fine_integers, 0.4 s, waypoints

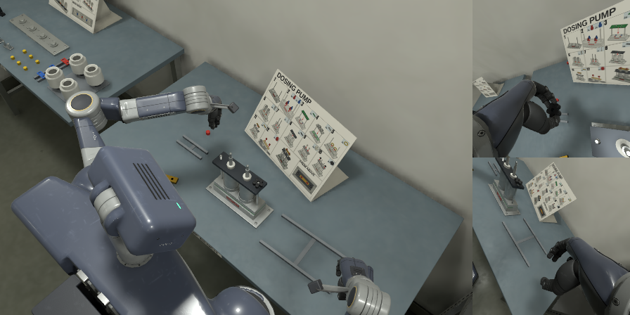R 376 -302 1114, -1 0 -100, 87 50 -1, 43, tips 15 18 124, 23 76 125, 7 76 125, -10 40 66, -21 39 60. L 552 318 1134, 0 0 -100, -87 -50 0, 23, tips 15 -28 124, 24 -66 125, 6 -65 125, -10 -43 56, -22 -41 51. Base. Camera -71 -346 2123, 45 41 -79, 67 -74 0
37568,-30195,111378,-15708,-27161,64,4309,1535,1795,12396,2348,7594,12522,660,7614,12544,-989,4002,6597,-2141,3893,5978,55172,31842,113438,-27221,15683,18,2263,1501,-2793,12409,2407,-6612,12507,605,-6500,12507,-1009,-4341,5563,-2186,-4146,5065,0,0,0

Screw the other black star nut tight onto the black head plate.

37503,-30032,111414,-15715,-27174,98,4334,1546,1762,12400,2353,7613,12525,655,7590,12568,-993,4004,6603,-2118,3894,5988,55105,32001,113431,-27240,15695,-6,736,1549,-3853,12135,2281,-5931,12315,629,-6041,12303,-1039,-4295,5571,-2136,-4119,5082,32,-6362,-5
